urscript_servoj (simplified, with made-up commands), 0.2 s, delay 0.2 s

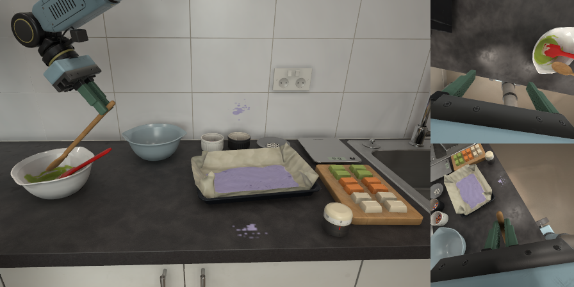R joints 102 32 -118 107 91 -105 -5, 387 -264 278, -14 -60 -79, -97 23 0, 11. L joints 105 43 -108 115 97 -79 70, 399 170 311, 0 0 -100, 0 -100 0, 110. Torso joints 525. Camera -242 -494 463, 91 -3 -40, -3 -100 1
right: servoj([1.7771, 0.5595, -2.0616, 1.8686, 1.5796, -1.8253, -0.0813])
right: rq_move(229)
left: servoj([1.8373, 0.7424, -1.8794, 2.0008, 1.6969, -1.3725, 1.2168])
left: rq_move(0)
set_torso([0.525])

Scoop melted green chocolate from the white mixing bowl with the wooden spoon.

right: servoj([1.7294, 0.3291, -2.1699, 1.6834, 1.6477, -1.8548, -0.0308])
right: rq_move(255)
left: servoj([1.8403, 0.7416, -1.8776, 2.0010, 1.7002, -1.3754, 1.2177])
set_torso([0.524])
